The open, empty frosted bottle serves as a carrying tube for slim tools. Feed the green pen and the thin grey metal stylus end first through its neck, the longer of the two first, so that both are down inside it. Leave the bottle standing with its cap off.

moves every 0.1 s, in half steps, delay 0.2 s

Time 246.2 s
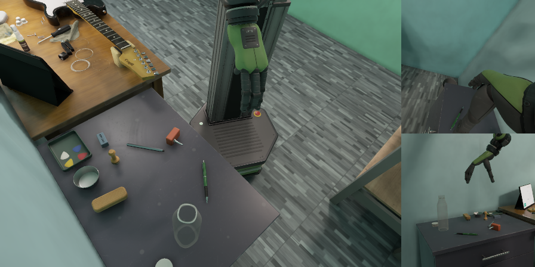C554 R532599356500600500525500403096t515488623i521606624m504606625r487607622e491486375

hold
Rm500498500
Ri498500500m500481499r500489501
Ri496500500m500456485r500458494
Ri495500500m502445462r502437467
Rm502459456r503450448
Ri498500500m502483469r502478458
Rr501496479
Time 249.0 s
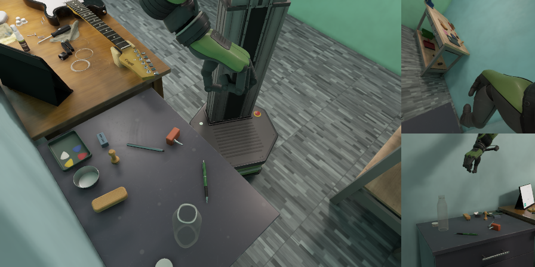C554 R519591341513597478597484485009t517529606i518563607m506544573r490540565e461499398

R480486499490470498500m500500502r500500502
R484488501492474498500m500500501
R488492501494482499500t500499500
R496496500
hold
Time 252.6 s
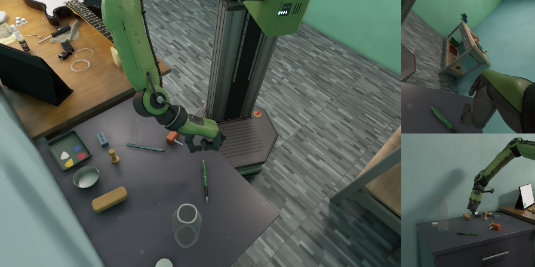C554 R513650341521594473597483517012t517528606i517566608m506544574r490540566e461560397

R501544498e501542498
R501538498e501540498
R501530498e503536499
R501522498e500526500
R500514500e500514500
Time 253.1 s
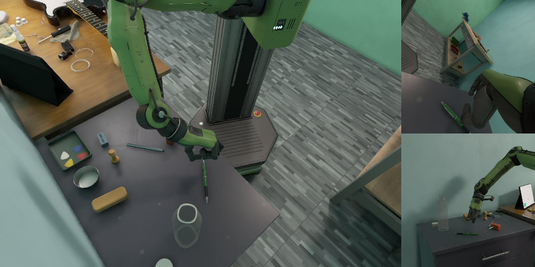C554 R513660341522594473597482518012t517528606i517566608m506544574r490540566e461572397

hold
hold
R501518503496502503500
R501534503492504507500
R502540501490506511500
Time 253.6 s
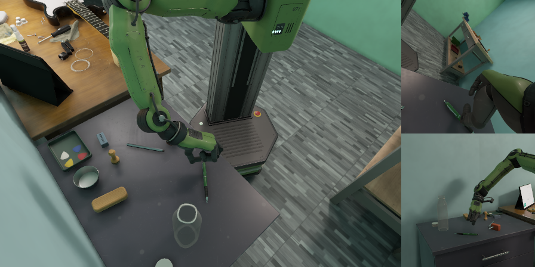C554 R513662341522594473597483517012t517528606i517566608m506543574r490540566e461573397

R500540500490510513500
R502540501487510514500
R501536503486510515500
R501530503489510515500
R500522500491510514500
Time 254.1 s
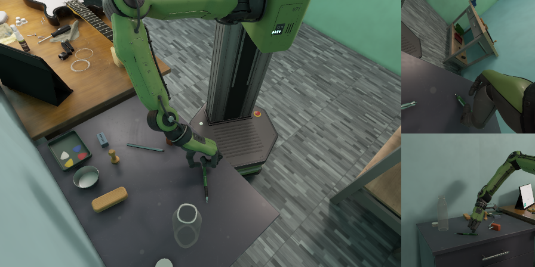C554 R513673341509592462599495511012t517528606i517566608m506544574r490540566e461576397

R500516500494508513500
R502512501495504511500
R502510501498502510500
R500510500499502506500
R497510501500502504500
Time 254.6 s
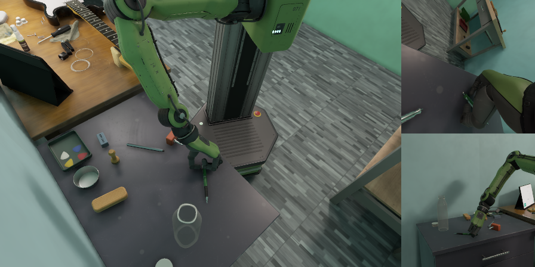C554 R513677341495589455600508504011t517528606i518565606m506543574r490540566e462576395

Ri499502503
Ri499503504
Ri499503505
Rt500504500i499500504
R495508502501498498500t500505500i500498503
R495506502502498496500i500497502
Rt500503500i500497502
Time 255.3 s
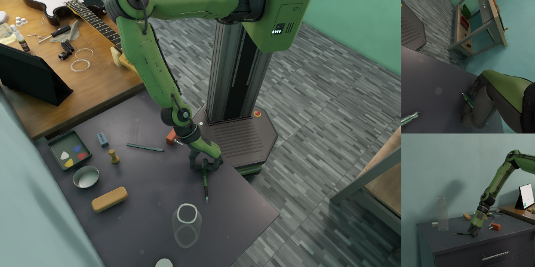C554 R513677341493589455600509503010t517529606i518564606m506543574r490540566e463575394

Rt500502500i500496501
Rt500502500
R494506499t500502500i500496501
Rt500502500i500496501
Rt500502500i500496501
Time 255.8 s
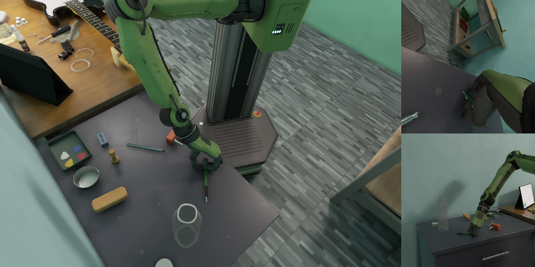C554 R513677341496590456600507504004t517534606i518562607m506543574r490540566e462576395

R494506499500500500500t500502500i500495501
Rt500498499i500499500
Rt501500498i501498498m500500498r500500498
Rt501502498i501497498m500500497r500500497
Rm500500497r500500497
Rm500500497r500500497
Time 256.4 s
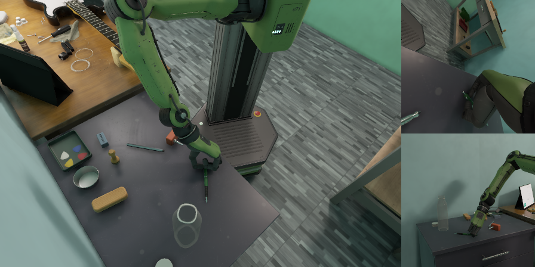C554 R513677341496590456600507504002t518535606i518560606m506544573r490540565e462576395

R496506500m500500497r500500497
Rm500500497r500500497
Rm500500497r500500497
Rm500500497r500501498
Rm500500497r500501498
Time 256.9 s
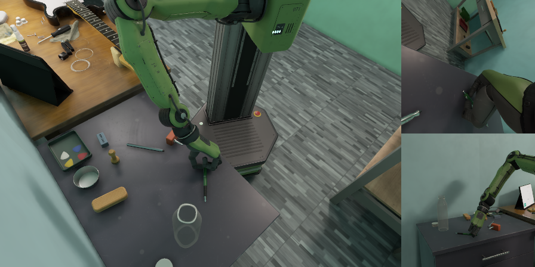C554 R513677341496590456600507504001t518536605i518560606m506544568r490540560e462576395

Rm500501498r500501499
Rm500501498r500501499
Rr500501499
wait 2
R496502500
R496494500e500492500
R496484500i500497500e500480500
R499468502e500468500
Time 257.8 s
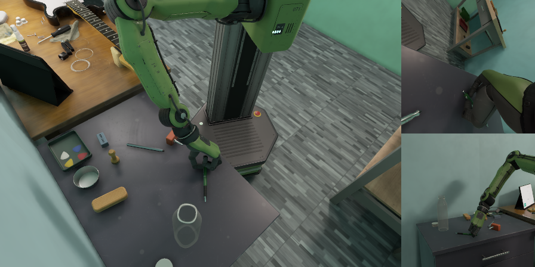C554 R513677341496590456600507504001t518536605i519559607m506545564r490542557e462575395

R502456501t500501500i500498500m500500502r500500501e500458500
R500448500r500500502e501454498
R500442500m500499503e503452499
R499448502r500499502e500454500
R497450505e500456500
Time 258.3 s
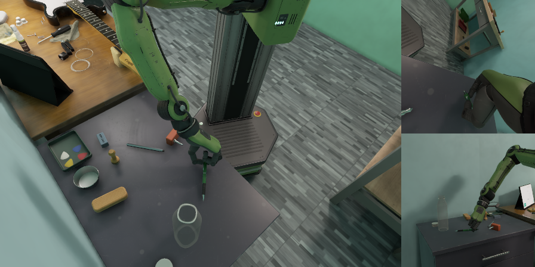C554 R513667340496590456600507504001t518536606i518559608m506544566r490542558e462564395

R497452505e500456500
R497450505e500454500
R497450505e500456500
R497452505e500456500
R496450505e501454498
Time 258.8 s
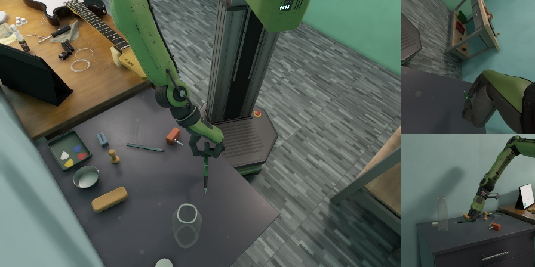C554 R513654340496590456600506505001t518536606i518559608m506544567r490541560e462552395

R496452503e501456498
R496450503e501454498
R497452505e500456500
R497450505e500456500
R497450505e500456500
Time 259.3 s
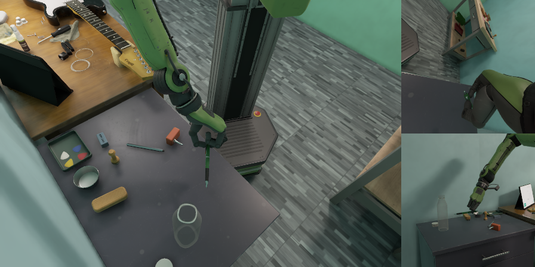C554 R513641340496590456600506504001t518536606i518559608m506544567r490541560e462539395

R498450504e501454498
R498456504e501456498
R498466504e500462500
R498480504e500476500
hold
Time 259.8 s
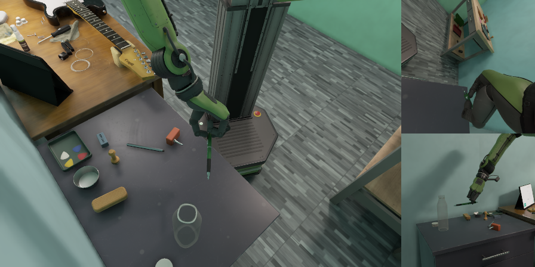C554 R513629341496590456600507504001t518536606i518559608m506544567r490541560e462527395

hold
hold
R501498498
hold
hold
